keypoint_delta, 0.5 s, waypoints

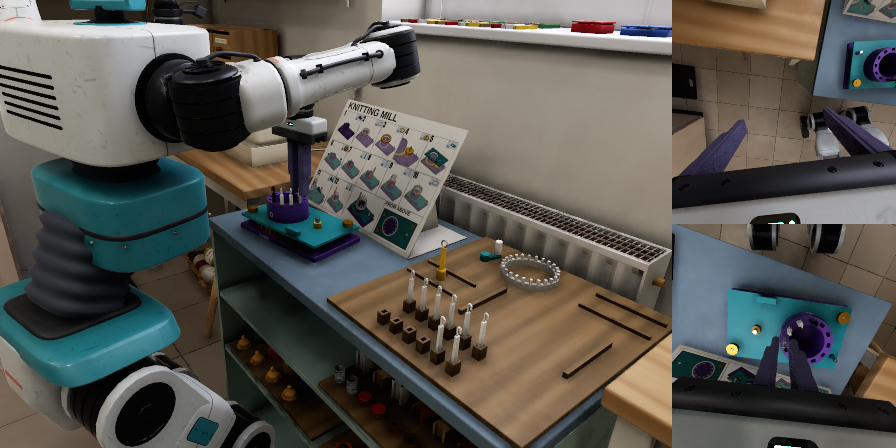R -77 397 1074, 0 100 0, -72 0 69, 16. L -388 230 1255, 0 100 0, 79 0 -61, 128. Base. Camera 1236, 1 41 91, 100 -1 0

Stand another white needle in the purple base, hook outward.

R549471409478500489519499510 L500500500499499499499499499 B500500500
